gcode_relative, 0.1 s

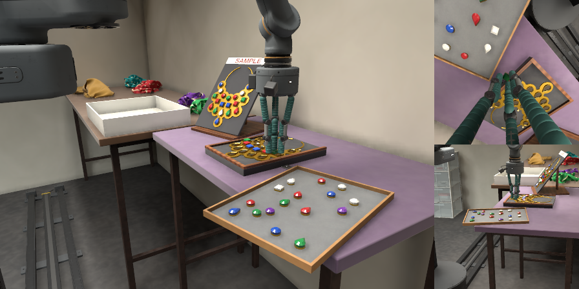R 596 -43 72, -2 0 -100, -100 9 2, 19. Camera 98 -652 325, 46 84 -30, 87 -49 -3

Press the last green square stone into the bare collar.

G91 G1 X15.1 Y14.5 Z-1.1 A0.0 B-0.1 C-2.0 S12.8
